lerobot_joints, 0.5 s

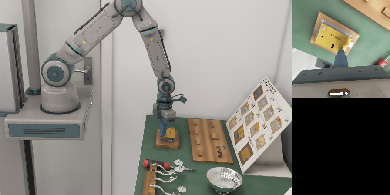R joints 1 40 0 120 0 20 152, 484 -11 59, 0 0 -100, 44 -90 0, 0. Torso joints 579. Base. Camera 327 -1328 779, 6 92 -39, 100 -4 4
{"j1.pos": 1.1, "j2.pos": 39.9, "j3.pos": -0.3, "j4.pos": 120.2, "j5.pos": 0.1, "j6.pos": 19.9, "j7.pos": 152.3, "grip.pos": 0, "t1.pos": 578.8, "forward.pos": 0.0, "left.pos": 0.0, "turn_left.pos": 0.0}

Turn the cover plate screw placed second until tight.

{"j1.pos": 4.6, "j2.pos": 38.5, "j3.pos": 5.4, "j4.pos": 119.3, "j5.pos": -9.3, "j6.pos": 22.6, "j7.pos": 132.9, "grip.pos": 0, "t1.pos": 578.2, "forward.pos": 0.3, "left.pos": 0.0, "turn_left.pos": 0.0}
